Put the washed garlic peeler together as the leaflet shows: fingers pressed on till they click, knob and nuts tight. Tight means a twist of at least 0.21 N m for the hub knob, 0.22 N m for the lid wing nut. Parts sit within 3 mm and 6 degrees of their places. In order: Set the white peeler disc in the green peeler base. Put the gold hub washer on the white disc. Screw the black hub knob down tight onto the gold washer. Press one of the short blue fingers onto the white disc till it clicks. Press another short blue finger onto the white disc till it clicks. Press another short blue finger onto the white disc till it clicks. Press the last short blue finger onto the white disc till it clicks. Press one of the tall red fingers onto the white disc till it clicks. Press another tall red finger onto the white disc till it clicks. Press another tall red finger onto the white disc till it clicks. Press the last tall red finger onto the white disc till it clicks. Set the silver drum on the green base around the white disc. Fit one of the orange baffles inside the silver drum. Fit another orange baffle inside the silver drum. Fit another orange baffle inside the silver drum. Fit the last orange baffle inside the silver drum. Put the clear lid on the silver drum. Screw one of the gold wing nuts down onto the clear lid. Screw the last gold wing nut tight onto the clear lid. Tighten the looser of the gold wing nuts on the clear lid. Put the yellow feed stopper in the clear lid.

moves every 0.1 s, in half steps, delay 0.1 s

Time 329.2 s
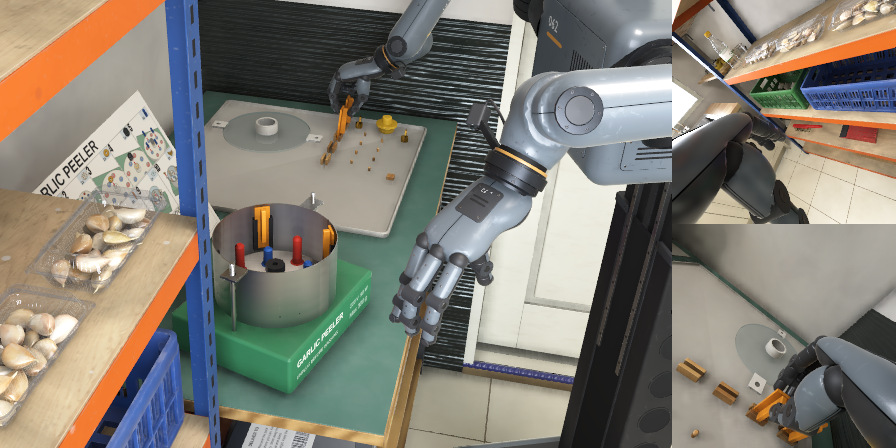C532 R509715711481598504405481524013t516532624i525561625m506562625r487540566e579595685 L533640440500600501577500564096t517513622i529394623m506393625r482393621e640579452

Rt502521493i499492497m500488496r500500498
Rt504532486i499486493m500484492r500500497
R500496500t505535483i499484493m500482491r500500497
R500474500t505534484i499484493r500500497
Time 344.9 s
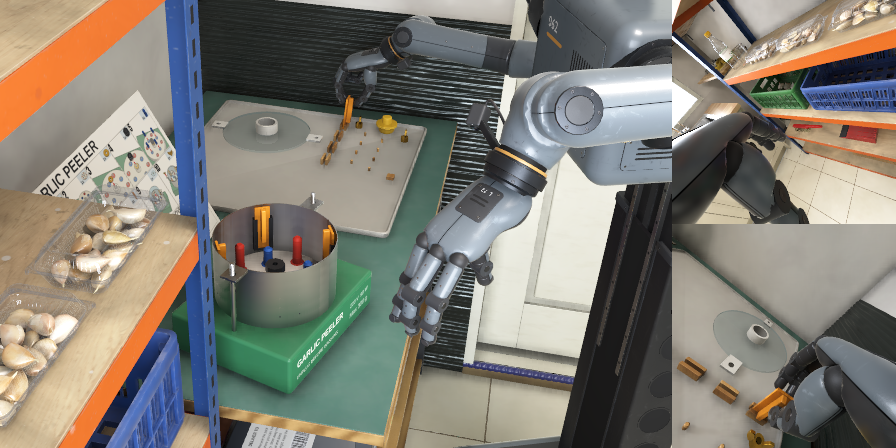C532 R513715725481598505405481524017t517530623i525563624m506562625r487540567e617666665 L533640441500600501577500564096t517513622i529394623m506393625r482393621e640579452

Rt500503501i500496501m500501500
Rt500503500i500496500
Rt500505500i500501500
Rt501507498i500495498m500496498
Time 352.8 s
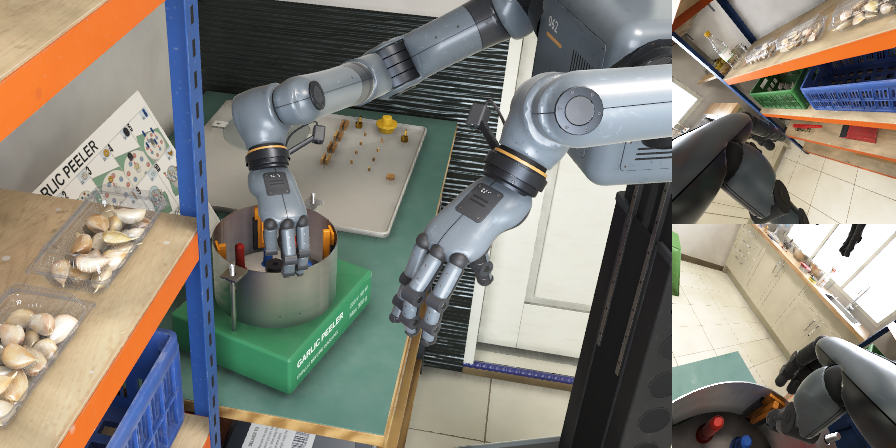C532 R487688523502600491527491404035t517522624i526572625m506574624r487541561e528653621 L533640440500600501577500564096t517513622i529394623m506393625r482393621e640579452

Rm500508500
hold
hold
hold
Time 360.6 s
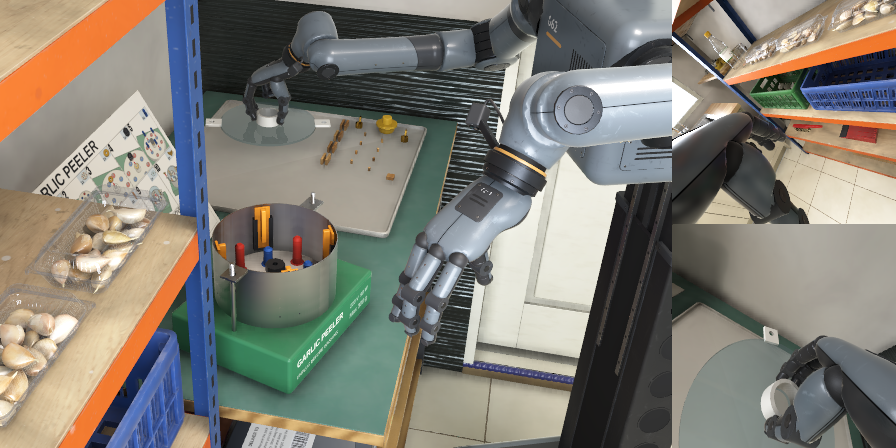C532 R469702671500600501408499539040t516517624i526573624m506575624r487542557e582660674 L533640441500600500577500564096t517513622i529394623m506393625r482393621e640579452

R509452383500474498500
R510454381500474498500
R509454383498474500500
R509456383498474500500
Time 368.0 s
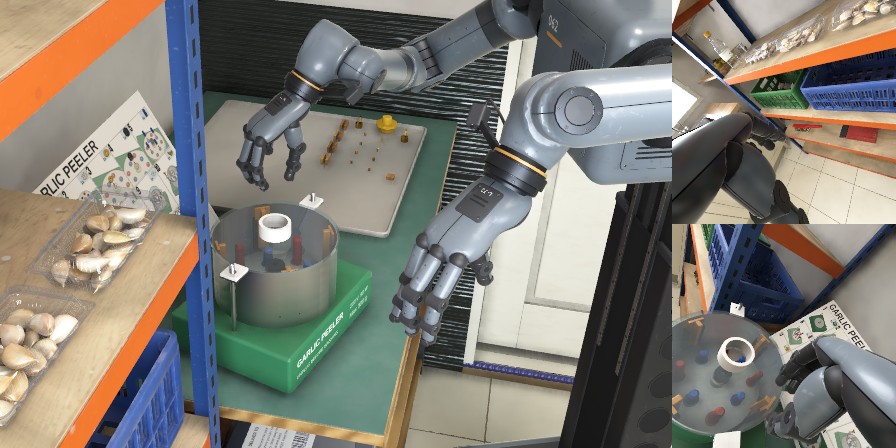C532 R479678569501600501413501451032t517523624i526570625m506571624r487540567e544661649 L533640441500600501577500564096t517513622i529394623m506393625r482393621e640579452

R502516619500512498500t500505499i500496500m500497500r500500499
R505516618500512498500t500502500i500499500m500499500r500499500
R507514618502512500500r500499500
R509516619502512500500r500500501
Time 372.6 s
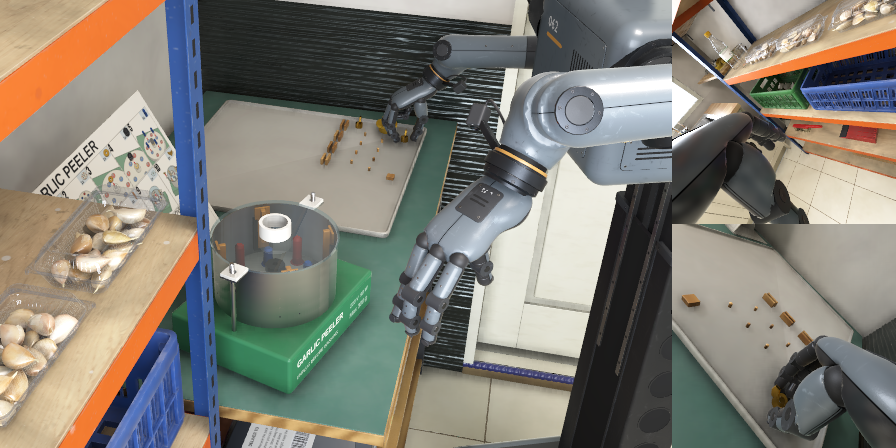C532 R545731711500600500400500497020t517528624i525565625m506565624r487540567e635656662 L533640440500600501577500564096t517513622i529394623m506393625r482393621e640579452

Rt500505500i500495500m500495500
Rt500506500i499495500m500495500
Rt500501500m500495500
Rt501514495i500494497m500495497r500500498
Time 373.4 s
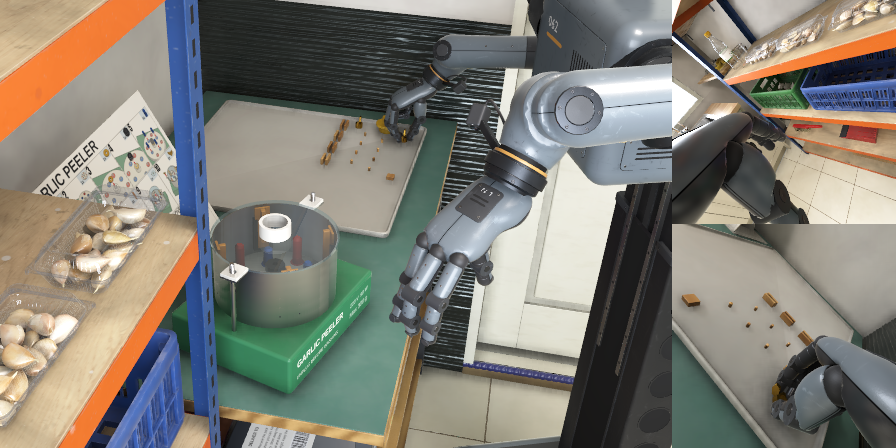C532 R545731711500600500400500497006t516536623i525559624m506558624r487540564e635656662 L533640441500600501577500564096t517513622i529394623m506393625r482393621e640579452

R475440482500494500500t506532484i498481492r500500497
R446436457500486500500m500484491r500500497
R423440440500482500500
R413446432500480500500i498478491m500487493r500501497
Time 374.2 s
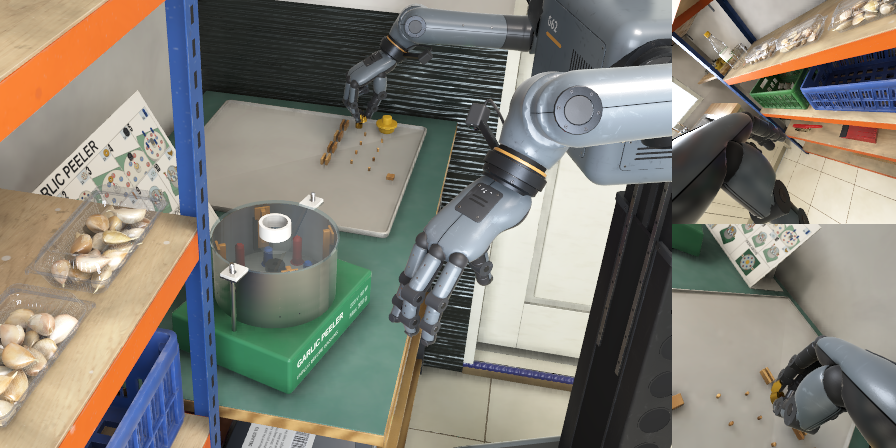C532 R516705685500600500404500472002t516539622i525562625m506553622r487542557e625653672 L533640441500600500577500564096t517513622i529394623m506393625r482393621e640579452

R432450409500478500500r500501499
R437454404498478500500
R447458398498480500500
R456458394500480502500t505522491i498479492
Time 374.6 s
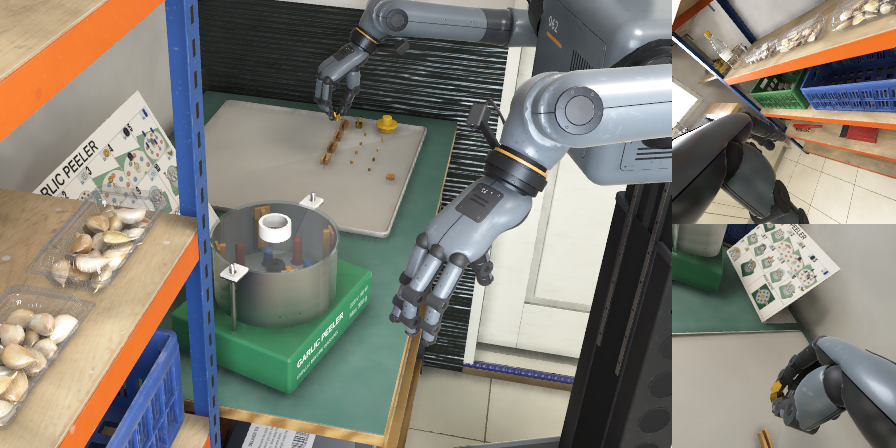C532 R502695664500600500410500457003t516538622i525562625m506553622r486543556e612652677 L533640441500600500577500564096t517513622i529394623m506393625r482393621e640579452

R463460389500480502500
R470464385500480500500
R476468384500482500500t505520492i498480492m500497499
R483472382498482500500t505523490i498478491m500496498
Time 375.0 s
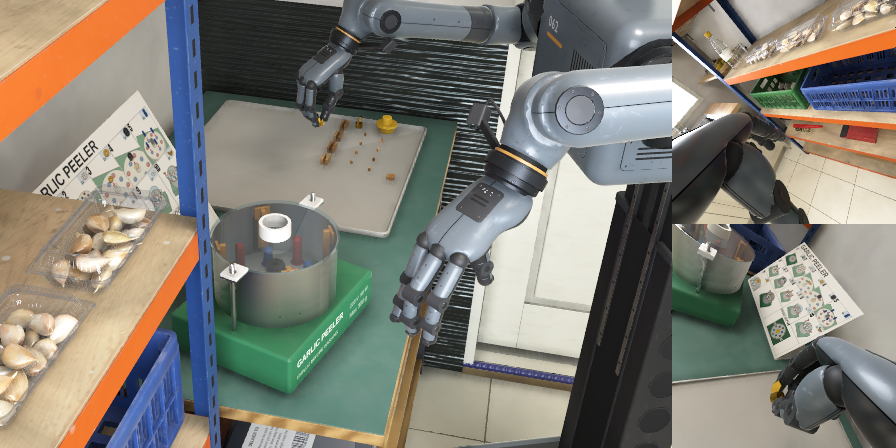C532 R496688642500600501416501445003t516538622i525562626m506553622r486543556e602652679 L533640440500600500577500564096t517513622i529394623m506393625r482393621e640579452

R490472381498482502500t506526488i498476490m500494497
R494472380498482502500t505523490i498478491m500496498
R496474378498482500500t506526488i498476490m500494497
R496476378500484500500t506529485i498475488m500493496
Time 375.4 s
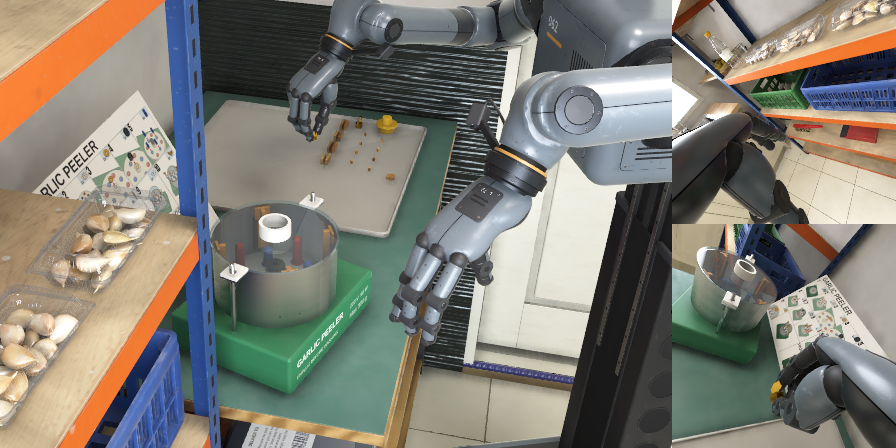C532 R494681612500600500425500433003t516539622i525562626m506553623r486543556e582652679 L533640441500600500577500564096t517513622i529394623m506393625r482393621e640579452

R500478379500484502500
R504480378498484502500
R506480379498484500500t507529486
R508480381498484500500
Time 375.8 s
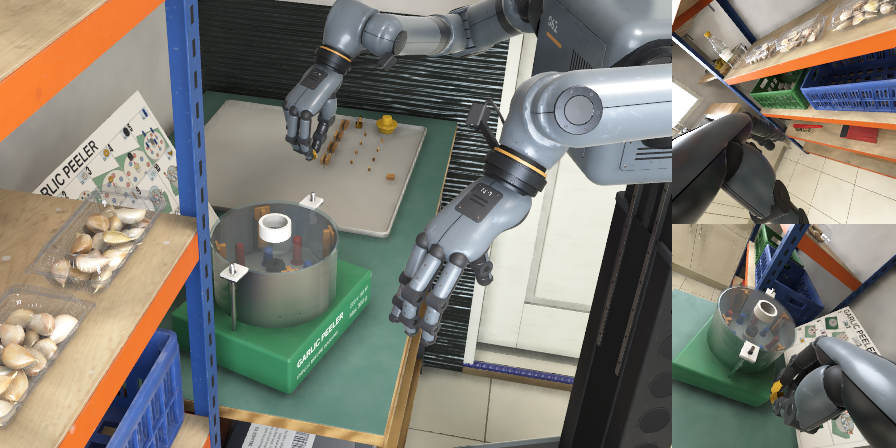C532 R494678589500600501433501426002t516539622i525562625m506553623r486543556e568654674 L533640441500600500577500564096t517513622i529394623m506393625r482393621e640579452

R506486399498486500500
R503498431498490502500
R502504462
R503504488t507526488i498476489m500495497
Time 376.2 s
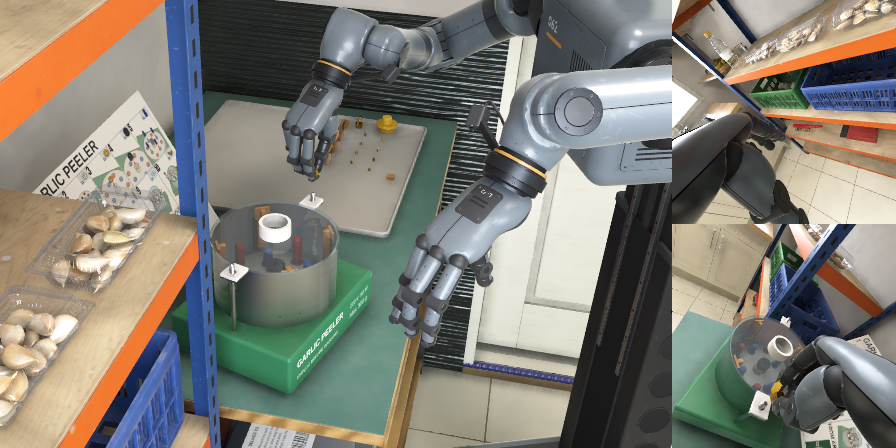C532 R495676569500600500440500420002t516539622i525562625m506553623r486543556e553657663 L533640440500600501577500564096t517513622i529394623m506393625r482393621e640579452

R502502500t506519492i498479491m500498499
hold
hold
hold
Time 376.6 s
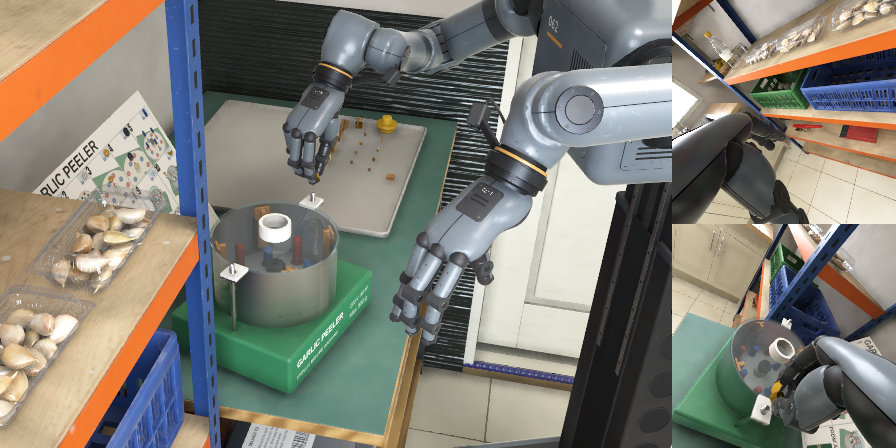C532 R495676569499600500440499420003t517538622i525562625m506553622r486543556e553658662 L533640441500600500577500564096t517513622i529394623m506393625r482393621e640579452

R500516502498500502500
R499528506493500503500
R499530506
R499524504m500499500
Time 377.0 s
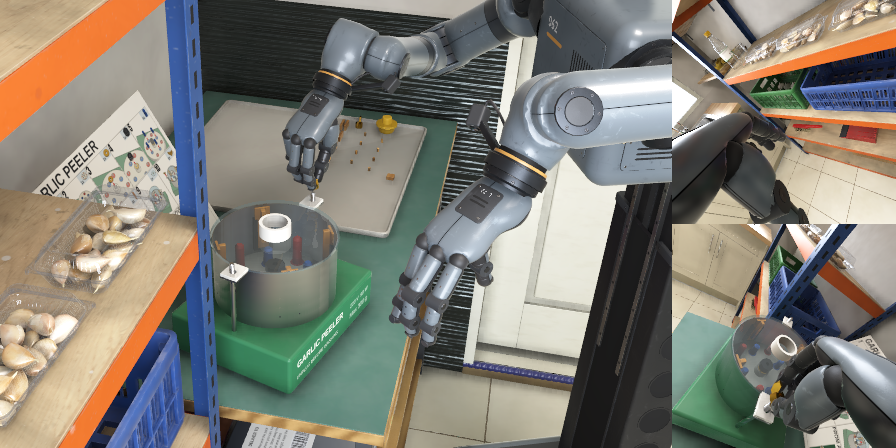C532 R495681569498600497440496420003t517538623i525561625m506553622r486543556e556660663 L533640441500600501577500564096t517513622i529394623m506393625r482393621e640579452

R498516502
R498514500t502521491i499490497m500495497
R498516500t503525488i499489496m500494496
R500516502t503528486i499486495m500492496
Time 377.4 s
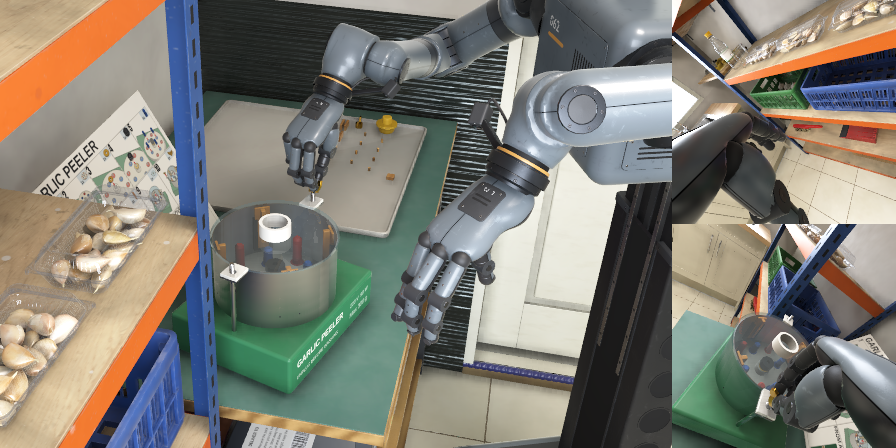C532 R495681570498600497440496420000t518541622i524555623m506551621r486543556e557660663 L533640441499600500577500564096t517513622i529394623m506393625r482393621e640579452

R500516502t504529485i499485494m500492496
R500510500
R504508499
R503508497
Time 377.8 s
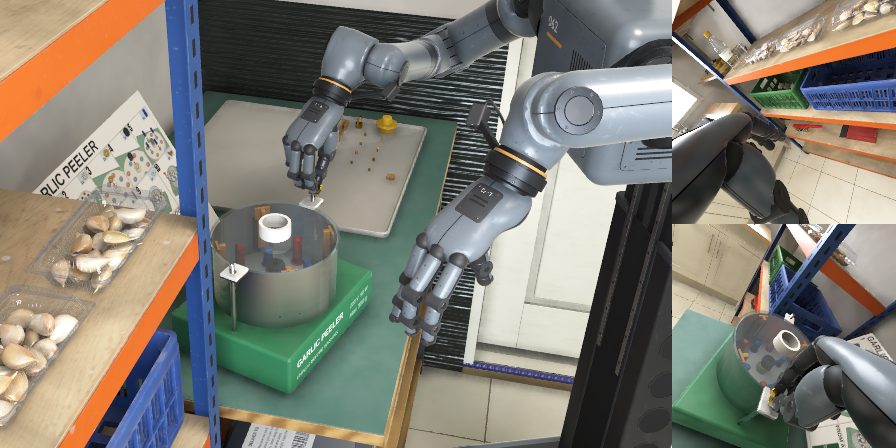C532 R495683570498600497440496420000t518541622i524555624m506550621r486543556e557660663 L533640441500600501577500564096t517513622i529394623m506393625r482393621e640579452

hold
R501510494
R499510496
hold
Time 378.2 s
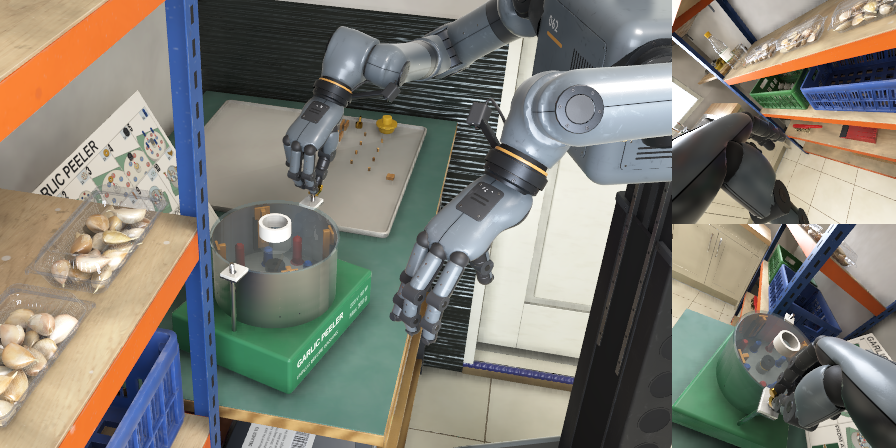C532 R495683570498600497440496420000t517541622i524555624m506550621r486543556e557660663 L533640441500600500577500564096t517513622i529394623m506393625r482393621e640579452

hold
R500510498
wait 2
R496510499
R494508499
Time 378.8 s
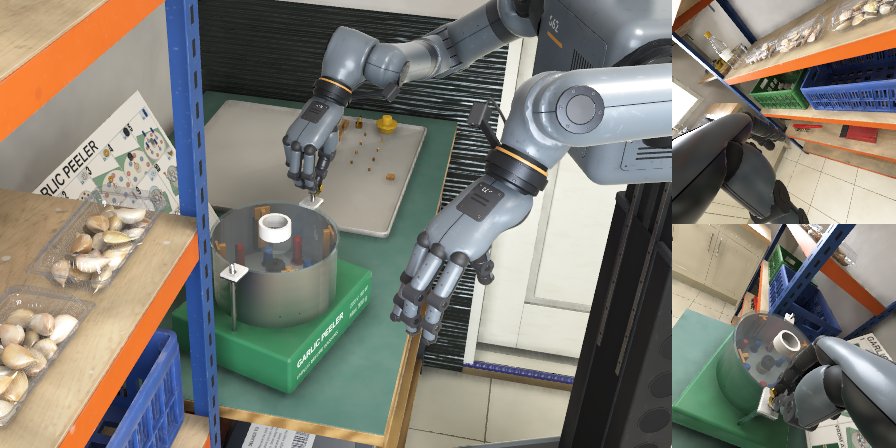C532 R495683570498600497440496420000t517541622i524555624m506550621r486543556e557660663 L533640441500600500577500564096t517513622i529394623m506393625r482393621e640579452

R496508501
R497508503
R499508504
R502508502
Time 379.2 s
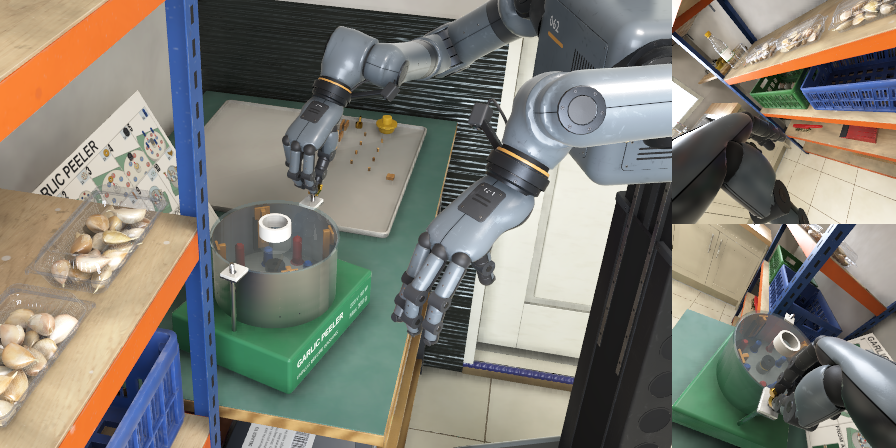C532 R495683570498600497440496420000t517541622i524555624m506550621r486543556e557660663 L533640440500600501577500564096t517513622i529394623m506393625r482393621e640579452

R503508503
R506508501 L498500502
R506510499 L498500502
R507510497
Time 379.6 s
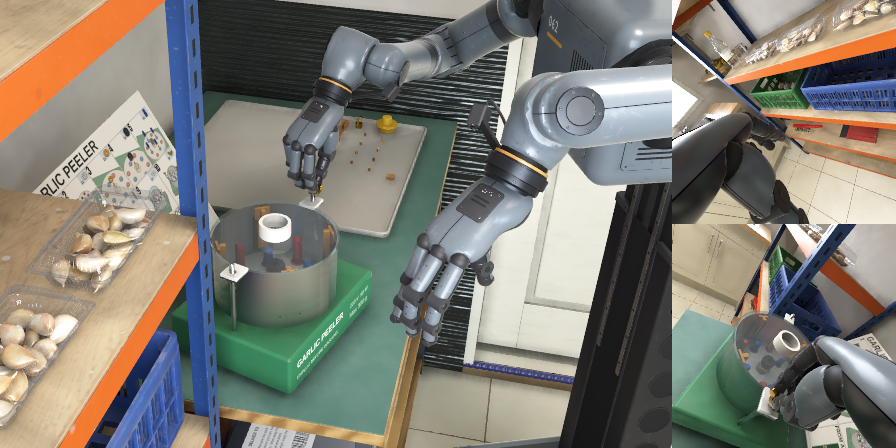C532 R495683570498600496440496420000t517541622i524555624m506550621r486543556e558660663 L533640440500600501577500564096t517513622i529394623m506393625r482393621e640579452

R505510495
R504510493
R500510492 L502500498
R498510491498498498500
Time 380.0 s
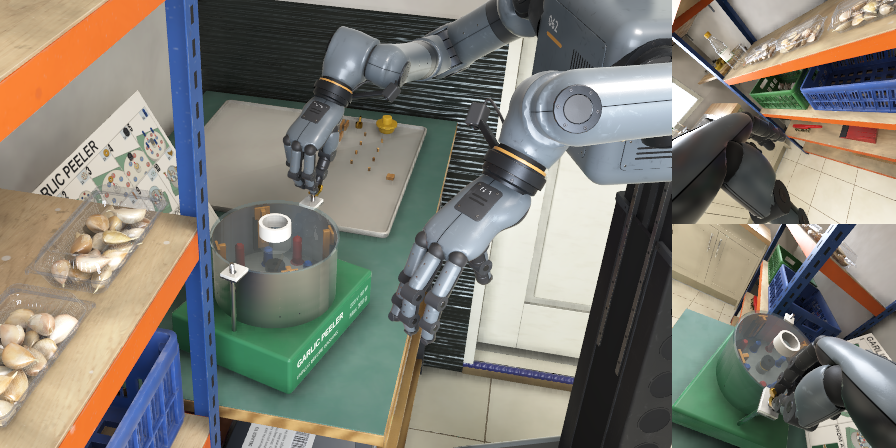C532 R495683570497600497439496420000t517541622i524555624m506550621r486543556e557660663 L533640441500600500577500564096t517513622i529394623m506393625r482393621e640579452

R497510495
hold
hold
R500512498
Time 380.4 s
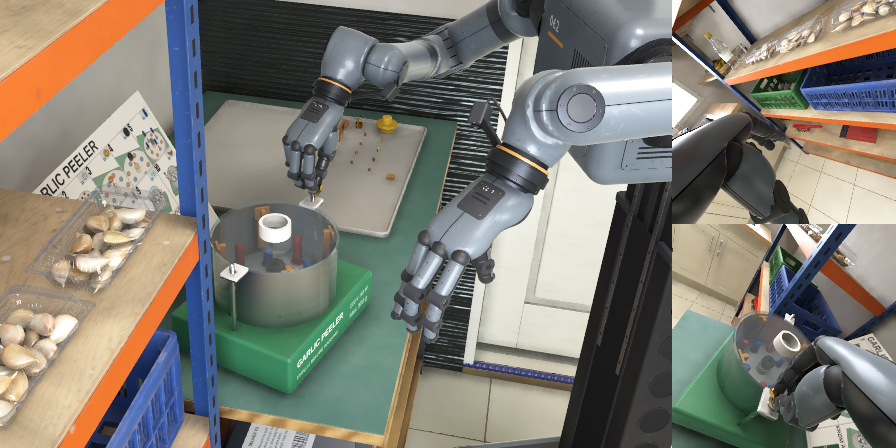C532 R495683570498600496440496420000t517540622i524555624m506550621r486543556e557660663 L533640441500600500577500564096t517513622i529394623m506393625r482393621e640579452

R500512500
L497502497
hold
hold
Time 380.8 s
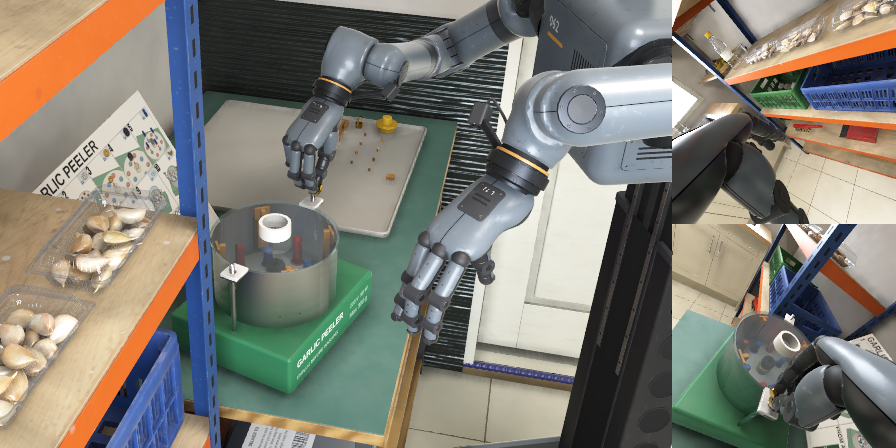C532 R495683570498600496440496420000t517540622i524555624m506550621r486543556e557660663 L533640441500600500577500564096t517513622i529394623m506393625r482393621e640579452

R500498498
R500484498e495502495
R500474498
R500472498 L500500500
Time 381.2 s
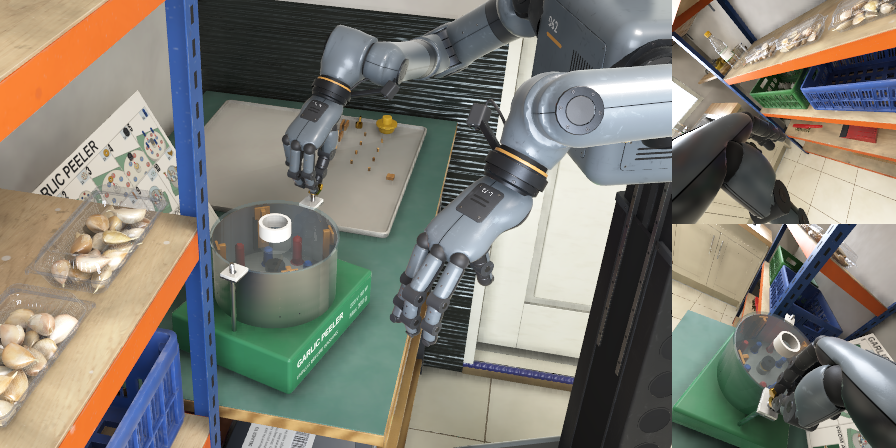C532 R495681570499600496440496420000t517540622i524555624m506550621r486543556e556660663 L533640440500600501577500564096t517513622i529394623m506393625r482393621e641580452

R502482500
R500492502 L500500502
hold
hold
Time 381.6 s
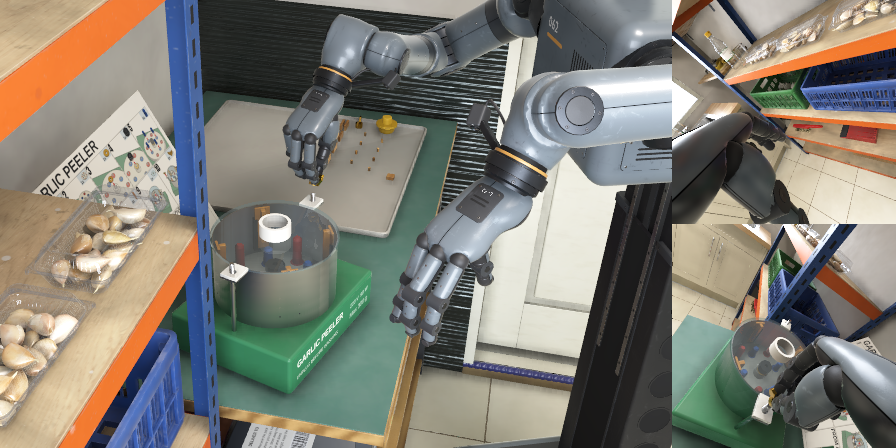C532 R495678569498600496440496420000t517540622i524555624m506550621r486543556e556660663 L533640440500600501577500564096t517513622i529394623m506393625r482393621e640580452

hold
hold
R503508497495500495500 L502500498
R503518497490500488500
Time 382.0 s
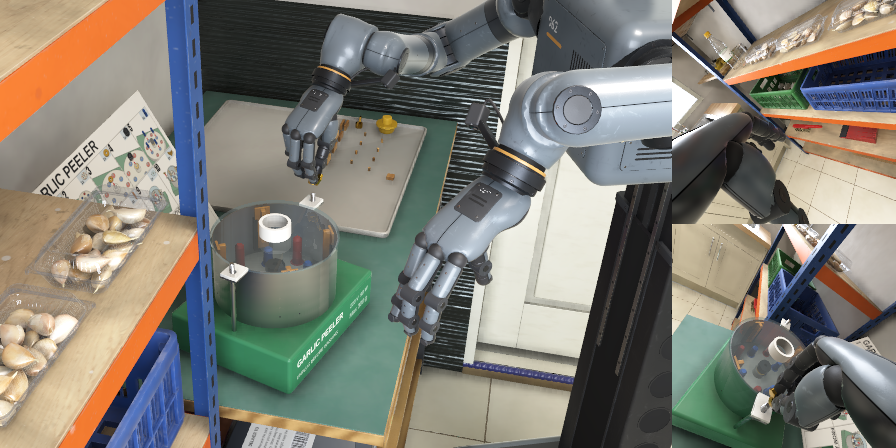C532 R495678570499600496440496420000t517540622i524555624m506550621r486543556e556660663 L532640441500600501577500564096t517513622i529394623m506393625r482393621e640580452

R502522498492500490500
R500522500
R498514500
R496514499
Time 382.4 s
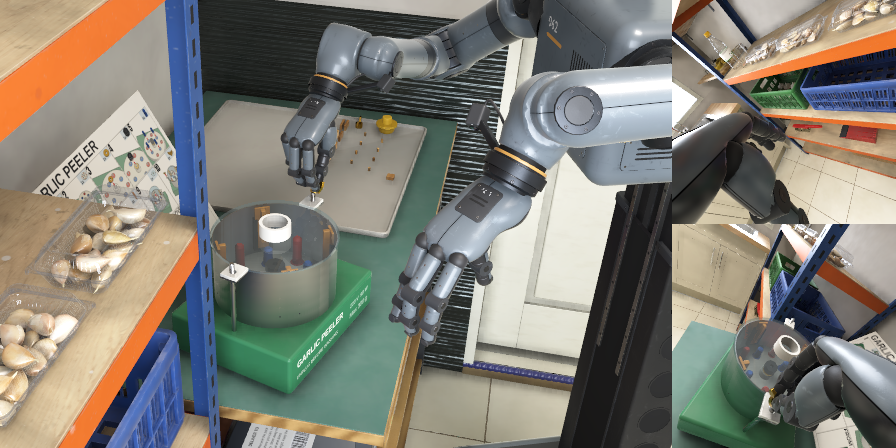C532 R495681569504600491440495420000t517540622i524555624m506550621r486543556e557661663 L533640441500600501577500564096t517513622i529394623m506393625r482393621e640579452

R496514501
R498516502
R500516502
R502516502
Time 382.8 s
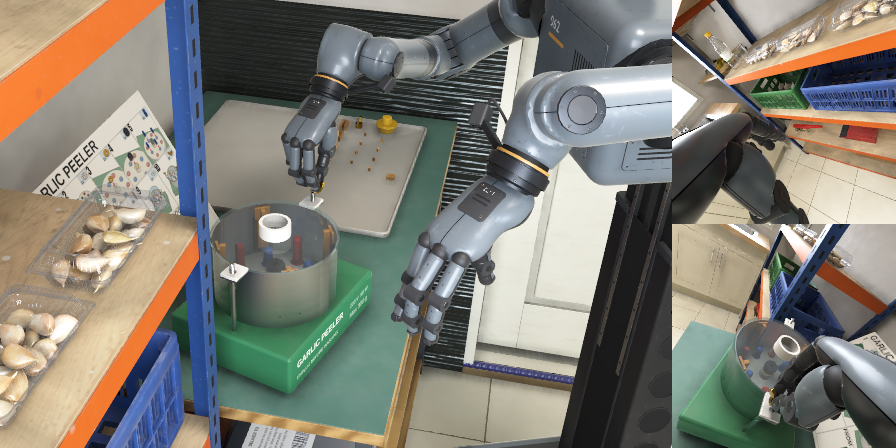C532 R496681569504600491440495420000t517540622i524555624m506550620r486543556e558661663 L533640441500600501577500564096t517513622i529394623m506393625r482393621e640579452

R502516498
R501516496
R499516496
R497516493
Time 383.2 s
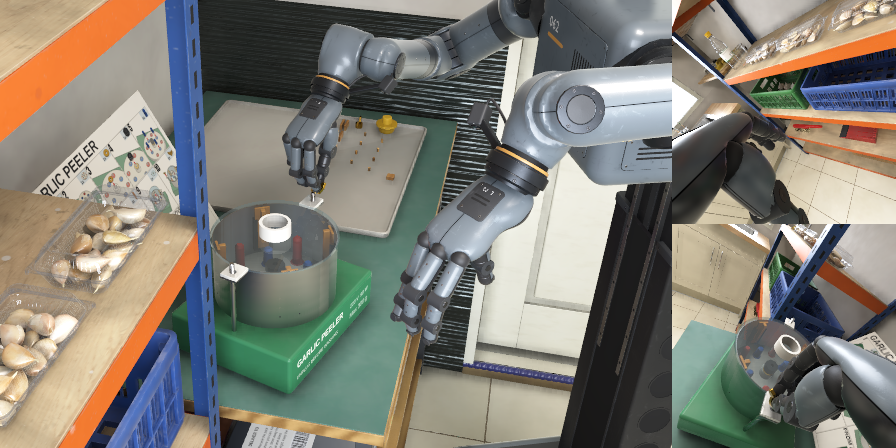C532 R496681569503600491440495420000t517540622i524555624m506549620r486543556e558661663 L533640441500600500577500564096t517513622i529394623m506393625r482393621e640579452

R495514495
R494514499t505531484i499485494m500494498
hold
R497512503
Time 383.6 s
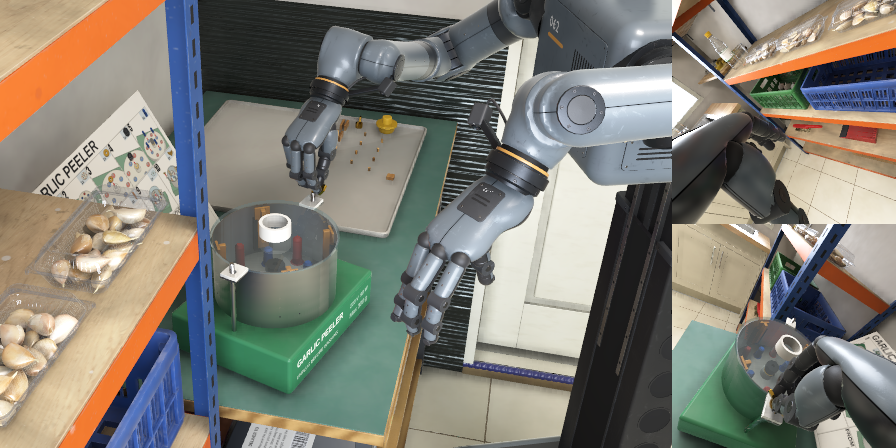C532 R496682569504600491440495420000t517541622i524552623m506545618r486543556e558662662 L533640441500600501577500564096t517513622i529394623m506393625r482393621e640579452

hold
hold
R498500502
R498488502
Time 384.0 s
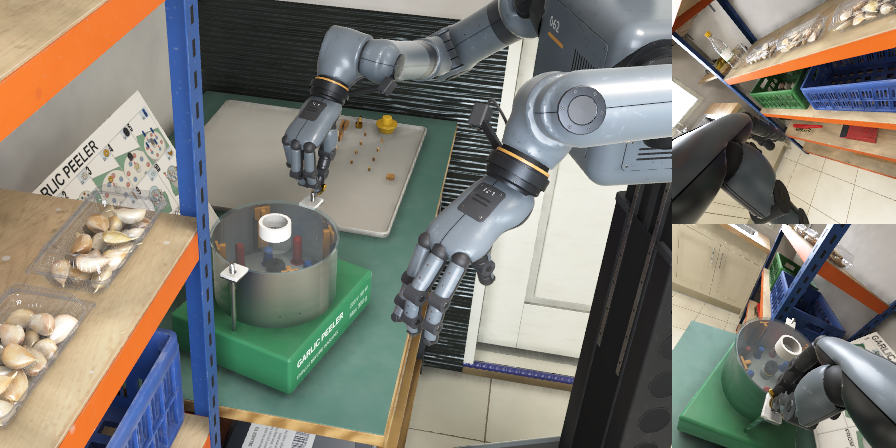C532 R496682569504600491440495420000t518541622i524553624m506546619r486543556e558661662 L533640440500600501577500564096t517513622i529394623m506393625r482393621e640579452

R498478500
R500474500t503525488i499488495m500496498
R502482500t502521491i499490496m500497499
Rm500497498
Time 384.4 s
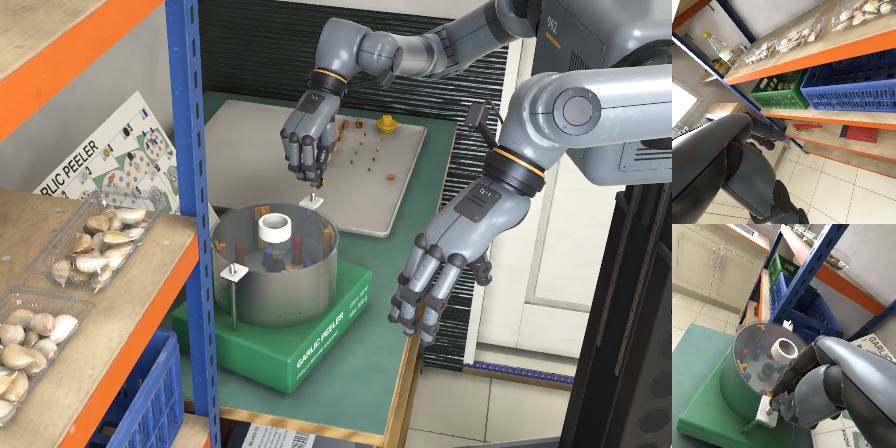C532 R495678569504600491440496420000t517542622i524553624m506547620r486543556e556660662 L532640440500600501577500564096t517513622i529394623m506393625r482393621e640580452

R500498500i499489495m500496497
Rt503522490i499487494m500494496
hold
Rt503523489i499486494m500492495
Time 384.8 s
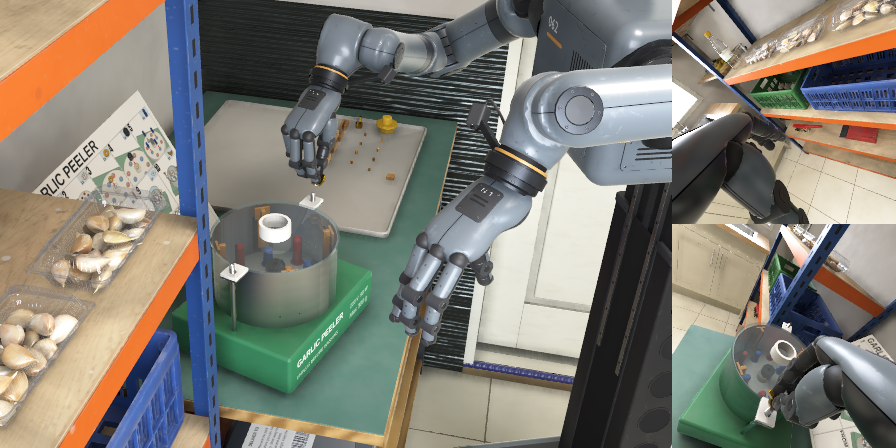C532 R495677569504600491440496420000t517542623i524554624m506548621r486543556e556660662 L533640440500600501577500564096t517513622i529394623m506393625r482393621e640579452

Rt504524489i499485494
R502504500505500505500t504525489
R504510499510500510500t504525488i499484493m500492495
R504514499508500508500
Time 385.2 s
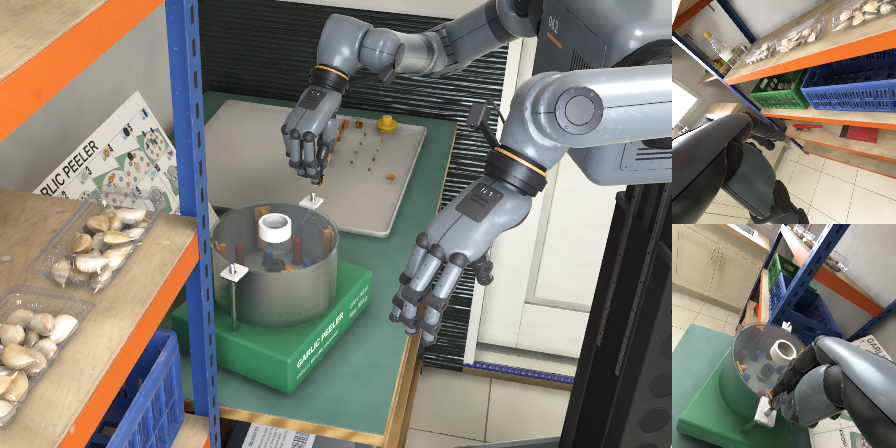C532 R496678569502600494440496420000t517543623i524554625m506547620r486543556e556660663 L533640441500600501577500564096t517513622i529394623m506393625r482393621e640579452

R502516500505500505500
R498514502
R496510501
R500506502
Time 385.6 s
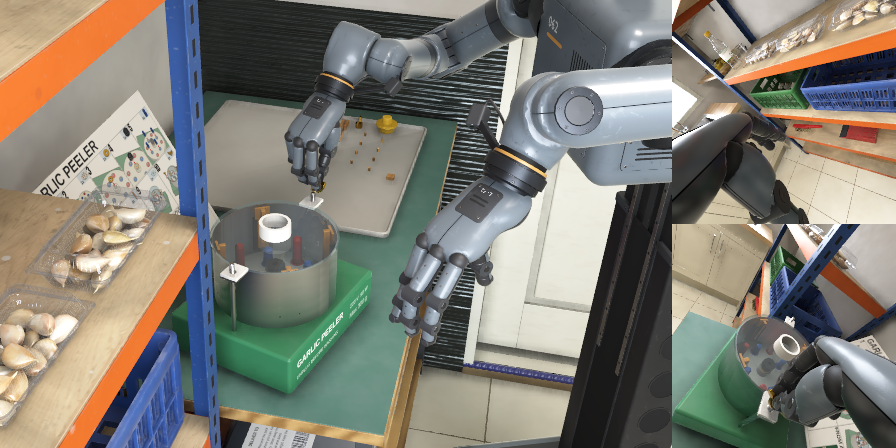C532 R495681569498600497440497420000t517543623i524554624m506547621r486543556e556660662 L533640440500600501577500564096t517513622i529394623m506393625r482393621e640579452

hold
R504502501t504527486i499483492m500491493
Rt504528486i499482492m500490493
R505502497t505528486m500489493
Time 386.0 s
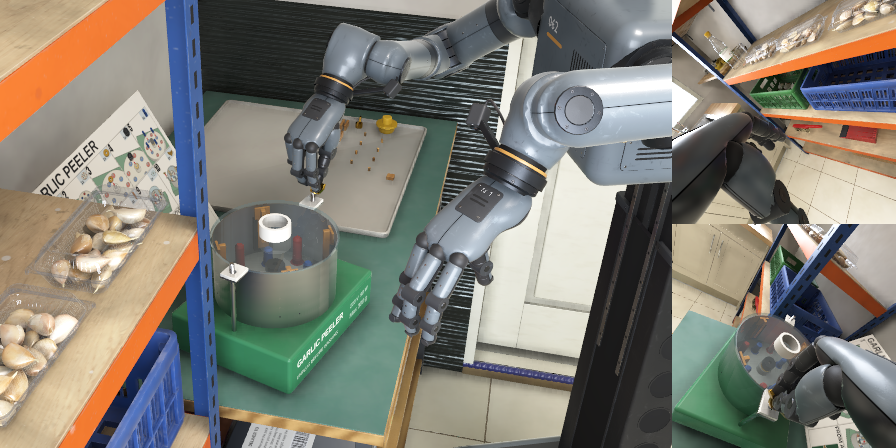C532 R496681569498600497440497420000t517543623i524554624m506546620r486543556e557660663 L533640441500600501577500564096t517513622i529394623m506393625r482393621e640579452

Rt505529485
R501502494t505531484i498481491m500488492
R497504493
R495504495
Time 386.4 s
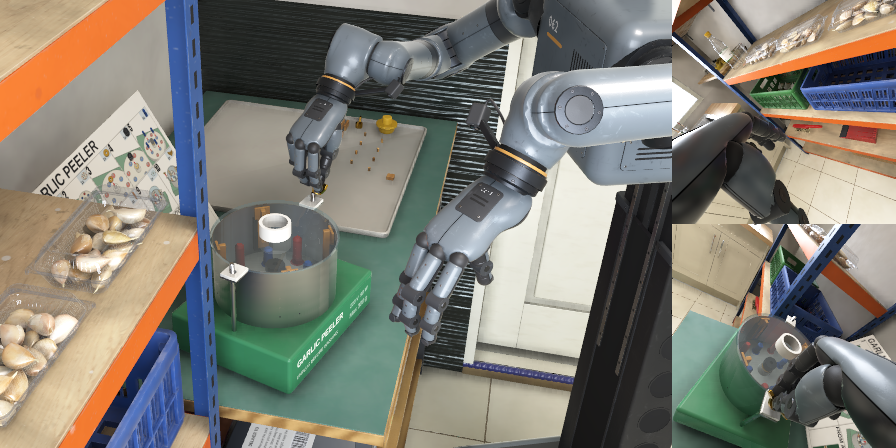C532 R496681569498600497440497420000t517542623i524553624m506546621r486543556e557661663 L533640441500600500577500564096t517513622i529394623m506393625r482393621e640579452

R495504497
R496506499
R498506502
hold
